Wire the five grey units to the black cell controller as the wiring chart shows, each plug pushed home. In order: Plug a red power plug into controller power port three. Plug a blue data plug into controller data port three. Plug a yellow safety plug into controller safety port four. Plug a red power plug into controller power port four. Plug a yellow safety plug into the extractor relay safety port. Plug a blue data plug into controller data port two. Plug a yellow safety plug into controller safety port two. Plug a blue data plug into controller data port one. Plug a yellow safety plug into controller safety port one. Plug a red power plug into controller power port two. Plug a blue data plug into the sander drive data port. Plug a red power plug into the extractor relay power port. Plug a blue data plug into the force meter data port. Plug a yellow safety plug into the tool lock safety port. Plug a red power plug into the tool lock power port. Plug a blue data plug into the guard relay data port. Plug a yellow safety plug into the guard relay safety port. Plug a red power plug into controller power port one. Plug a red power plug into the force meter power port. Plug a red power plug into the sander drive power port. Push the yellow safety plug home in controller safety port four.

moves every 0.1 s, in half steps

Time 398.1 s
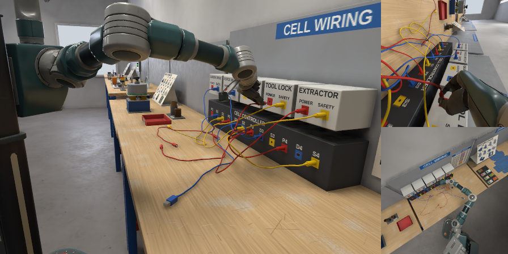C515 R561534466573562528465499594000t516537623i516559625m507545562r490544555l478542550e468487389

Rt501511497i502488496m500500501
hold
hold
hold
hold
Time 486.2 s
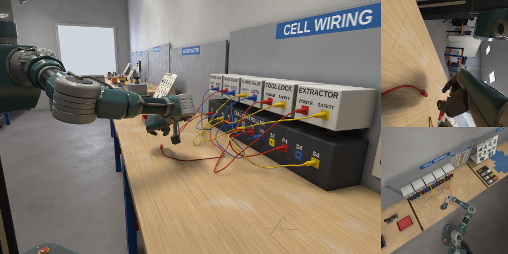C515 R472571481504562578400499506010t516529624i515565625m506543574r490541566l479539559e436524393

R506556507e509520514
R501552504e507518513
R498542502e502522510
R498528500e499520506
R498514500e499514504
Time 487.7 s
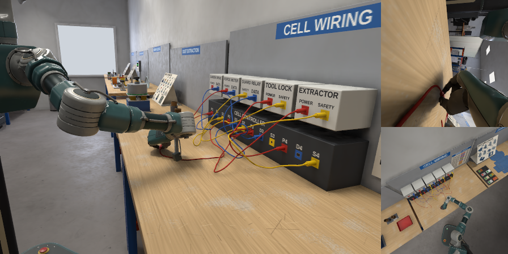C515 R472583482504561579400499506000t515539622i516561625m506544568r490540560l479539554e437530396

Rm500500497r500501497l500501498
hold
Rm500500497l500501498
hold
Rm500501498r500501499l500501499
hold
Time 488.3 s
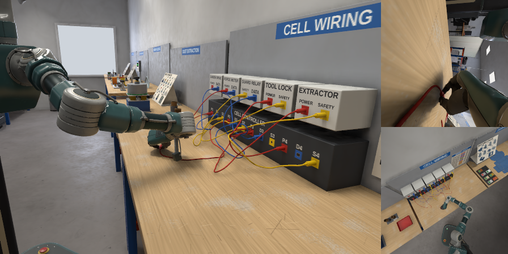C515 R472583482504561579400499506000t515539622i516560625m506544563r490542557l478541551e437530396

hold
R503472514500502498500r499501499
R508440529500506498500
R510426549500512500500t502519491i505476489
R510428561500520500500t500512496i503484494m500501499r500501499
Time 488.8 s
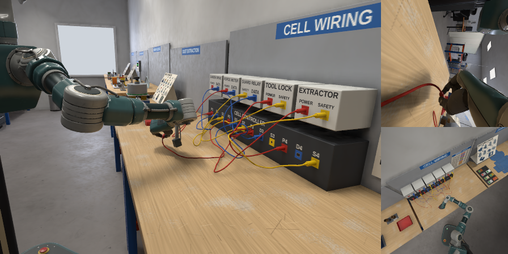C515 R475572490510561578401499513000t516538622i516560624m506545563r490543556l478542551e438528396

R512430569500526500500t500507498i502489497
R514434571500528500500t500510496i502486495
R515436573500530500500t501515494i503483493m500500501
R515438574500532500500t501518493i503481492
R516440576500534498500t502521491i504478490
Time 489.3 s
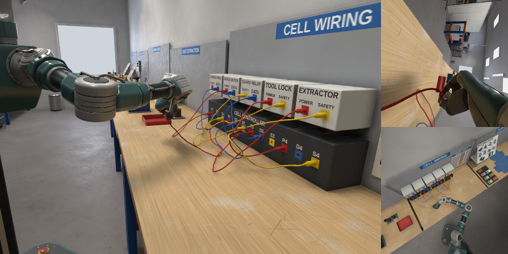C515 R481554510531562572408499539000t516537623i516559624m507545562r490543556l478542551e444523401

R518442576502536498500t502524490i505476489
R518446580502536498500t502525489i504475488
R521450582500536500500t502526488i503473487
R523454583500538500500t503526488
R525458585500538498500
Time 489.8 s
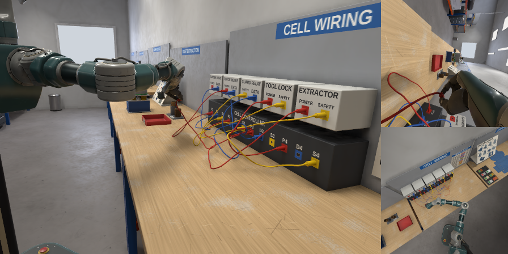C515 R488541531553562558426500568000t513538623i517559625m507545563r490543556l478542551e453513411

R523458585500536498500
R524458587502536498500
R526462589502536498500
R529468590502534498500t506526488e527458592
R532478589500532498500e520452600
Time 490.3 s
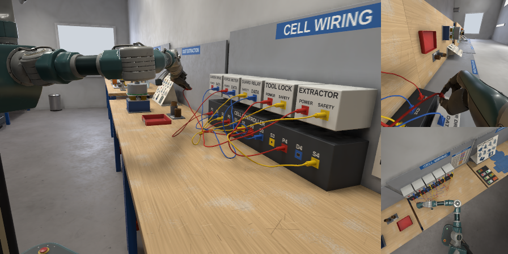C515 R497532555568562539451500587000t513538623i517558625m507545563r490543556l478542551e463502434

R533486583500528498500
R521492551502518498500
R505498515502508498500
hold
Rt506519492i502481492
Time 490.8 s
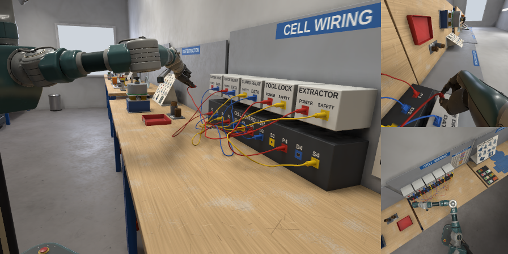C515 R501531564572561531461499592000t514538623i517558625m507545563r490543556l478542551e464497447

R498500500t506511496i501489496m500500499
Ri501490497
hold
Rt501512496
hold
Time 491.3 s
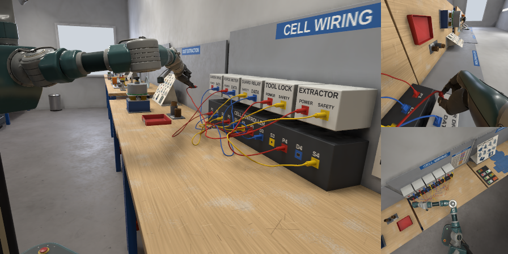C515 R501531564572561531461500592001t517537623i516559625m507545562r490543556l478542551e464497447

hold
hold
hold
hold
hold
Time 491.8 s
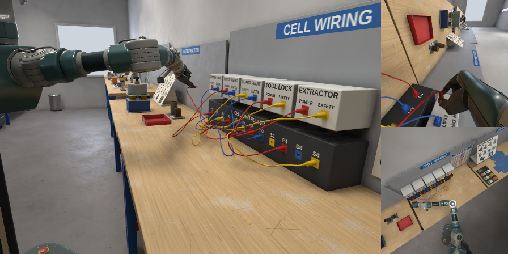C515 R501531564572561531461500592001t517537623i516559625m507545562r490543556l478542551e464497447

R506500517500504500500
R513502536500506500500
R519504545500506498500
R521504545500508498500t501513496i502488496m500500501
R526504540500508500500t501516494i502485494
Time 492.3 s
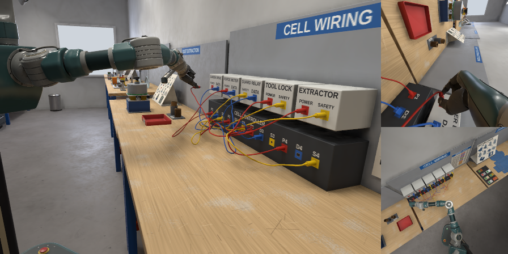C515 R506532574574561527466500594001t516536623i516559625m507545562r490543556l478542551e464495457

R530504535500508500500t502519492i503482492
R535504530502506500500t502522491i503479491
R536506525502504500500t503525489i505477490
R539504521t503527487i505475488
R534504516
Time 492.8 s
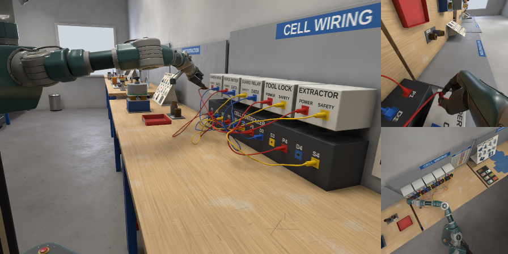C515 R517534581575562524470500595000t516537623i516558625m507545563r490543556l478542551e463495469

R520500508t503528487i505474488e496498521
hold
R496496499t502524489i504477489
Rt501516494i502484494m500500499
Rt501511496i501489496
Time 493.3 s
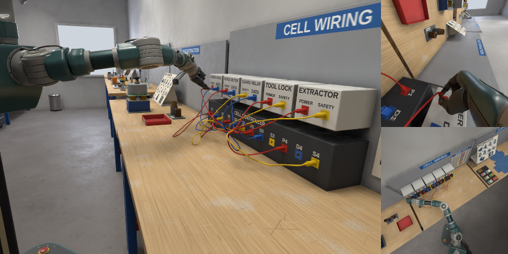C515 R519534582575561524470500595000t515537623i516559625m507545562r490543556l478542551e463495471

hold
R493498497
Rm500500501
hold
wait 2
R496496499498504500500
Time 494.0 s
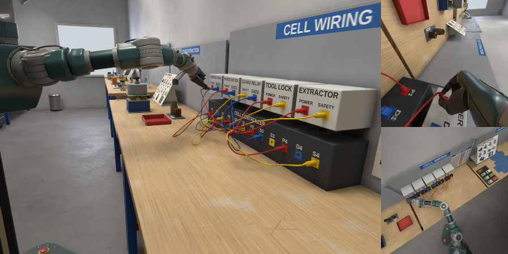C515 R519534582575561524470500595000t515537623i516559625m507545563r490543556l478542551e463495471

R496494499498510502500
R496492501500510502500
R496494501500508502500
R500496500
R502498502
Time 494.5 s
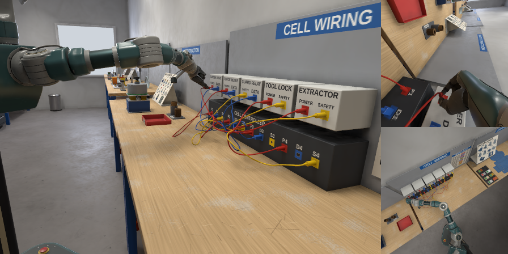C515 R519534582575563519476500597000t515537623i516559625m507545563r490543556l478542551e462494473

R504498501
R504498501
R502498502
hold
R498498498
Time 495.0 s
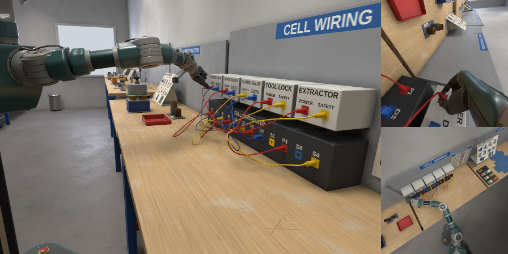C515 R521534582575563519476500597000t515537623i516559625m507545563r490543556l478542551e462494474

R500498498
hold
R500500500t503515495i502488496
R502500500t503518493i502485494
R506500499t504521492i503482493
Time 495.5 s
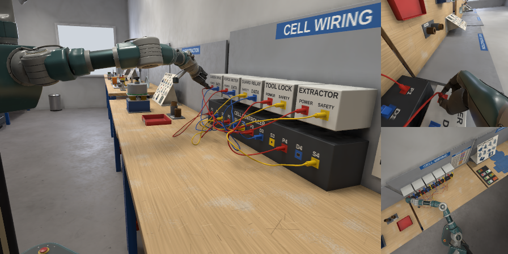C515 R521534582575563519476500597000t515537623i516559625m507545563r490543556l478542551e462494475

R508500500t504523490i504479491
R510500500t504526488i504477490
R510500500t504528486i503474487
R510502500i500473487
R512502500t503527487i502473487
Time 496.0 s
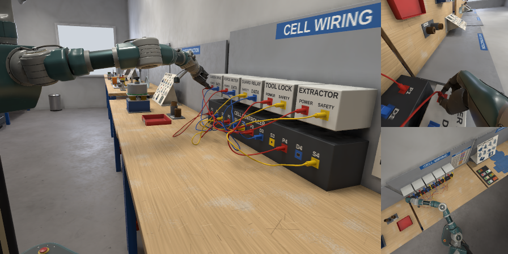C515 R522534583575563519476500597000t517538623i517558625m507545563r490543556l478542551e462495476

Ri504474488
hold
hold
hold
R501500496t502521491i503480492
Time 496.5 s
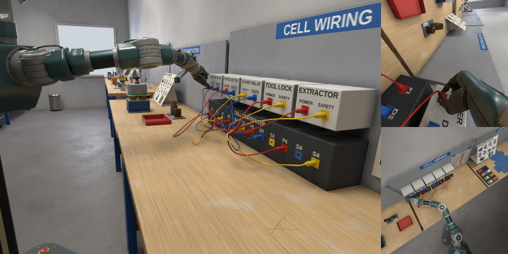C515 R523534583575563519476500597000t517538623i517558625m507545563r490543556l478542551e462495476

R495500495t501507498i501493498
R495500497t500499500i499500500
Ri499501500
Rt501498500i499501500
Rt501498500i500502500
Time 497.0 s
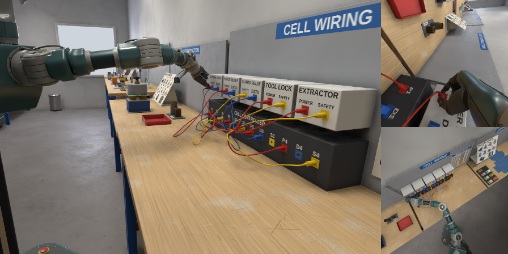C515 R523534583575563519476500597002t516536623i517561626m507545563r490543556l478542551e462495475

Rt501493500i499505499m500499502r500499501l500499501
Rt499492500i498506499m500499505r500499502
Rt498494501i498505500m500500506r500498506l501498505
Ri499501501m500500506r500499504l501499504
R493496497m500500503r500499507
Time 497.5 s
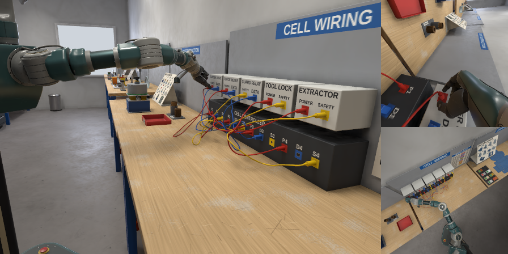C515 R523534583575563519476500597014t515528624i515568625m507545569r490541560l478540555e462494475

R491496498m500500502r500499505l501499503
Rm499500502
R496498499r500500502l501499503
Rm500500502r500500501l500500502
Rm500500502
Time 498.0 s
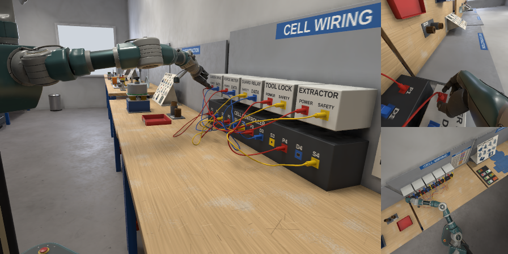C515 R522534583575563519476500597013t515528624i515566626m506544572r490540566l479538559e462494475

R496500499500496498500
R495502497499490496500m500500502
R495504497501488494500
R495504497503486493500
R495504497503486493500
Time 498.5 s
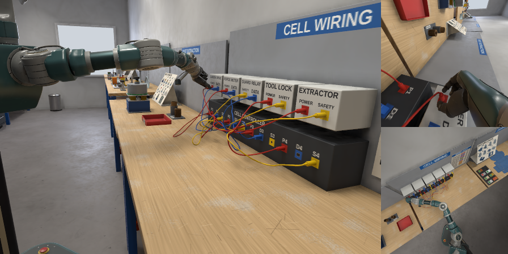C515 R522534583576560525468500595013t515528624i515566626m506544574r490540566l479539559e463496473

R497504495501486494500
R495502497501488496500
hold
hold
hold
hold
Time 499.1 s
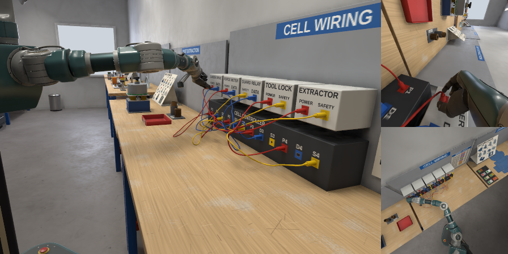C515 R522535583576557532461501592013t515528624i515566626m506544574r490540566l479539559e463498471

hold
R497498496
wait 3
Rt500505500i500494500
hold
Rt500505500i500493500
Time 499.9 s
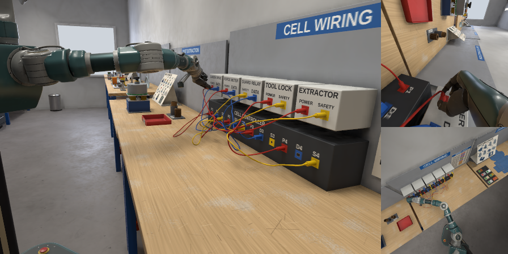C515 R523535583576557532461501592007t515531624i515562626m506544574r490540566l479539559e463498471

Rt500504500i501493500
Rt500504500
Rt500504500i500499499
Rt500501500i501496499
Rt501512496i503484495m500499499r500500499l500501499
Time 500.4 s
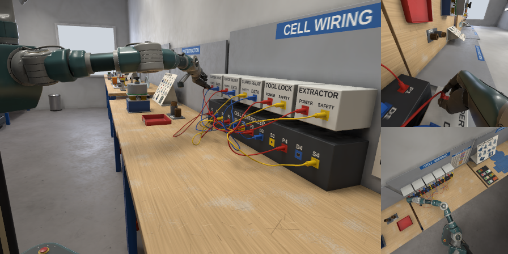C515 R522535583576557532461501592002t515535625i516559626m506544574r490540566l479539559e463498471

Rt502522491i505473489m500500497r500500497l501501498
Rt503529486i506466482l501500497
Ri506468483m500500497r500500497l501500497
Rt504529486i506468483m500500497r500500497
Rt505528487m500500497r500500497l500500498
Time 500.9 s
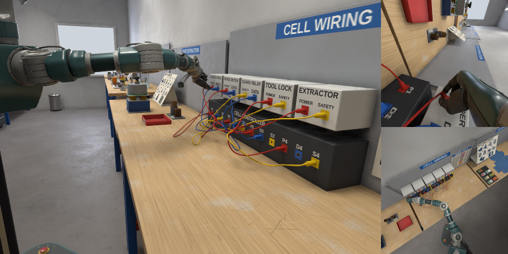C515 R523536583575558532461501592000t514537624i516555626m506544570r490540562l479539556e463498471

Rm500500497r500500497l500500498
Rt504525489i505471486m500500497r500500497l500501498
Rt503517493i503479491m500500497l500501498
Rt503512496i502484494m500500497r500501497l500501498
R494498499500504500500m500500497l500501498
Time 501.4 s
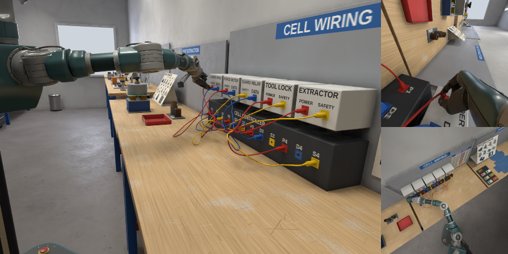C515 R523535583576558531461501592000t515536624i517556626m506544565r490541558l479540552e463498471

R494498501500508500500
R496496501500510500500i503484494m500501498r500501499l500501499
R496496501500508502500e497488513
Re498494511
R498498498500502500500t503515495i502485494r499502499
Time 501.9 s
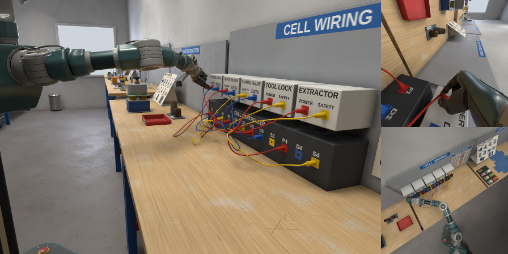C515 R522535583577558527467500594000t515535624i517555626m506545563r490542556l478542551e463496473

hold
Rt503516495i502484494
R500498498t504519493i503481492
Rt504523491i504478490
Rt504525489i503475488
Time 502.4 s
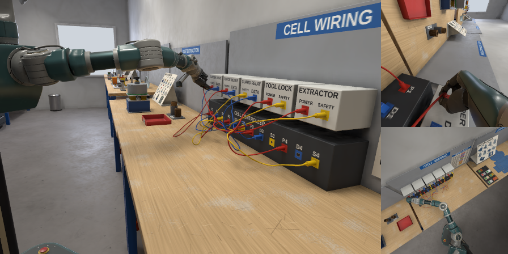C515 R523536583577559526467501594000t516540623i520549624m506545563r490543556l478542551e463496473

R498496500t502514495i498487494
R500492500t502511496i500491496
R505492497t502513495i502490496
R508492498t500516493i502487494
R510492500t500519492i503482491
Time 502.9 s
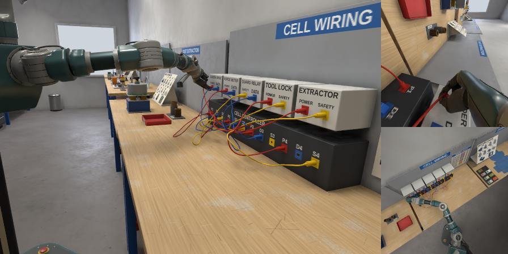C515 R524536583577559526467501594000t518542622i521549624m506545563r490543556l478542551e463497474

R506494501t500521490i502478488
Rt501523489i500475485
hold
Rt503524488i504475486
hold
Rt503519492i503481491
R495490497t501507498i501493497
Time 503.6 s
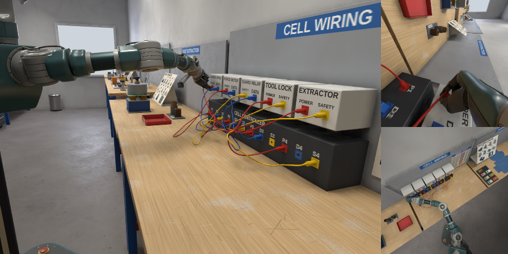C515 R525537583577559526467501594000t515542622i517549624m506545563r490543556l478542551e463497474

R493490495t500499500i501500500
R491490496t500498500i500501500
R489490494t500498500i500501500
R487492497t501498500i500501499
R487492497t500494500i499506499m500499502r500499501l500499501
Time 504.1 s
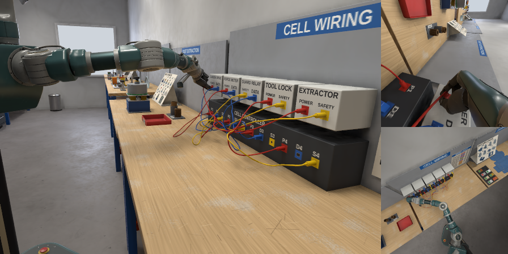C515 R524536583577558526467501594000t515539623i518554625m506545563r490543556l478542551e463496473

R489492496t500490501i498512499m500499505r500499502
R491490496t500490501i497513499m500498505r500498506l501498505
R491492496t500494501i497511499m500500505r500499504l501499504
R491496498i498504501m500500503r500498507l501498504
R494498499i500499501m500500502r500499505l501498503
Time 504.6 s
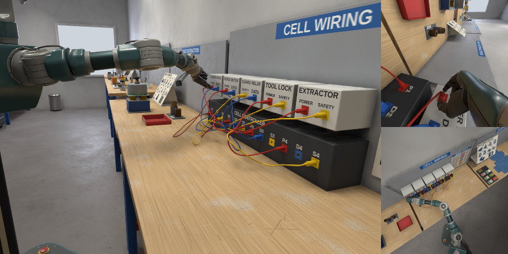C515 R523534582577558526467500594014t515528624i515569624m507544569r490541562l478539555e463496472

Rm500500502l501499503
Rm500500502r500500502
Ri500498500m500500502
Rm500500502l500501501
R493498497500496500500m500500502
R489498498500492500500m500500502
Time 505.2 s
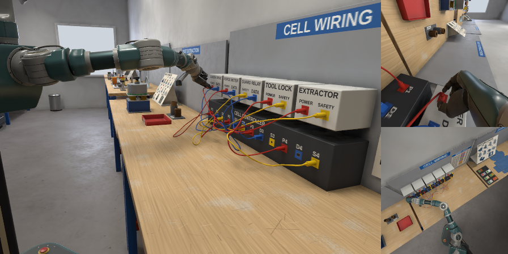C515 R522534582576558527466500594012t515528624i515566625m507543572r490540566l479539559e463496472

hold
hold
hold
Rt500504500i500496500
hold
Rt500504500i500496500
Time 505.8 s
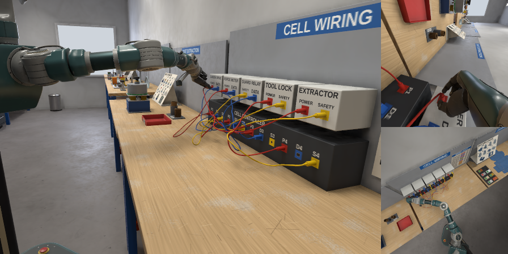C515 R522534582576559529464500593008t515531624i515563625m507543574r490540566l479539559e463496471

Rt500503500i500495500
Rt500503500
Rt500503500i500495500m499500501
Rt500504500i500498500
Rt501504499i501494498
Rt502516494i503483493m500500498r500501498l500500498
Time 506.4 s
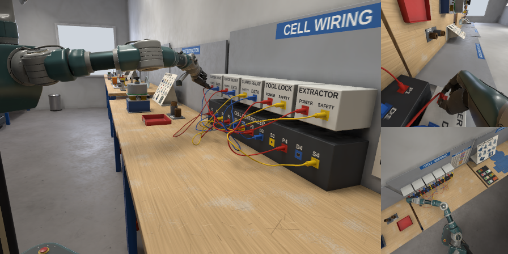C515 R522534582576558529464500593002t515534624i516558626m506543574r490540566l479539559e463496471

Rt503526488i505473487m500500497r500500497
Rt504529487i506472486l501500497
Rt503528487i505471485m500500497r500500497
Ri505471485m500500497r500500497l501501498
Rm500500497l500501498
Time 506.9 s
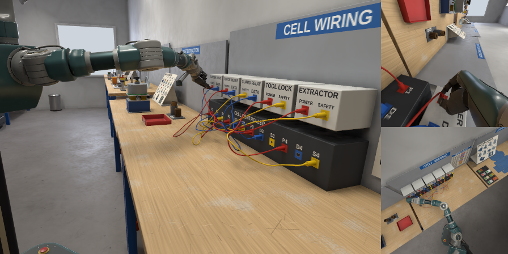C515 R522534582576558529464500593000t515536623i517557625m506543570r490540561l479540555e463496471

Rm500500497r500500497l500500498
Ri505471485m500500497l500500498
R494498501498504500500
R494498501498508502500m500500497r500501497l500501498
R495496503498508502500
R496496501t505527488m500500497
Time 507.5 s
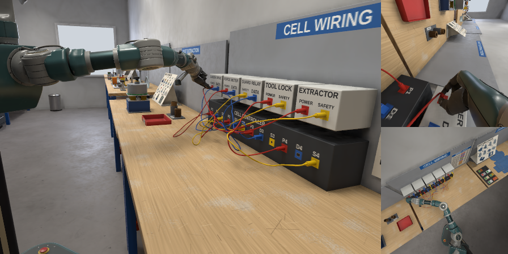C515 R522534583576560525468501595000t515536623i516557625m506544565r490541557l478541552e463495473

R502498500500502500500
R506500499i506472486m500501498r500501499l500501499
R508500498
R510500500
R512502500t503528487r499502499
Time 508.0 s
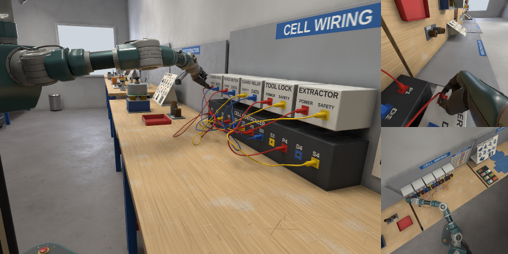C515 R522534583576560525468501595000t516536624i516557625m506545563r490542556l478542551e462496474

R512502500
hold
R510502498500502500500
R510502498
hold
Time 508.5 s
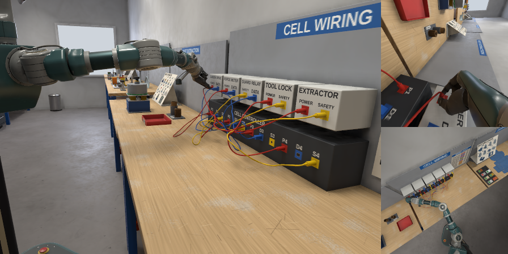C515 R523534583576561525468501595000t517536624i516557625m506545563r490543556l478542551e462496475

R505500497t501515495i503485494
R495500497t499500500i500499500
R493500497t500499500i500501500
R493500497t500499500i499501500
Rt501499500i500502500
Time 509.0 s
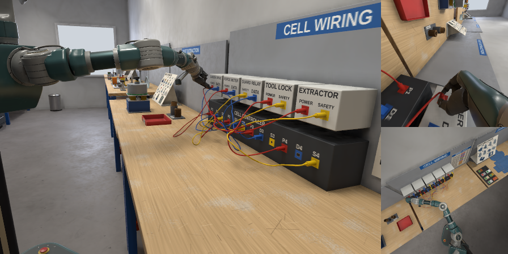C515 R522534583576560524469501595004t516533624i516559625m506545563r490543556l478542551e463496474

Rt501498500i500502500
R480484492t500492500i499508500m500499504r500498504l500499503e500486490
R453464481t499493500i499508500
R420454467i499506500m500499508r500498507l501498506
R396464458t499498500r500500504l501499503
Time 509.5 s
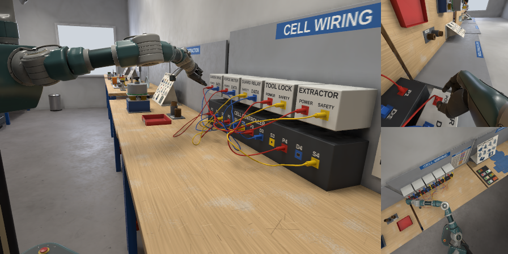C515 R513529580576560525469501595014t516526624i515568625m506543567r490541560l478540554e463491467

R383478455r500500504l500500503
R376488454m500500502l500500502
R374494454m500500502r500500502
R376494454m500500502r500500502
R385496456m500500502l501500501e499498476
